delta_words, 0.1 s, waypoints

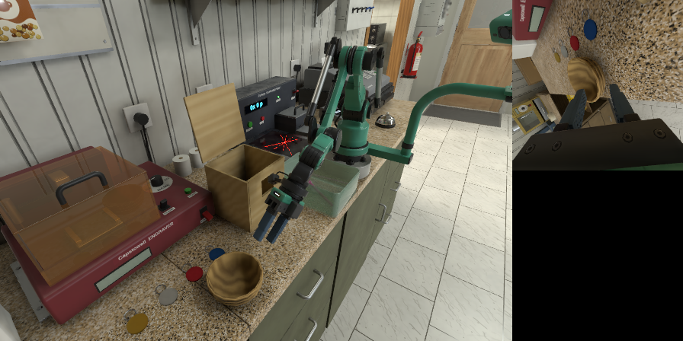R 3 385 386, -53 75 -40, 58 66 48, 34. Camera 469, -2 52 86, 100 4 0

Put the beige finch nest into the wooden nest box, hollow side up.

R left 12 down 6 near 12 tipnear 3 ccw 1 tipleft 1
